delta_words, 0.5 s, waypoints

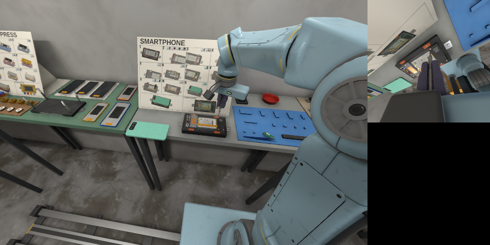R 139 325 415, 1 100 0, 86 -1 -52, 7. Base. Head 8 46. Camera 427, 0 72 70, 100 0 0

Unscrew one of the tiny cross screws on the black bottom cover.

R right 3 down 1 away 2 cw 56 close 7 B500500500
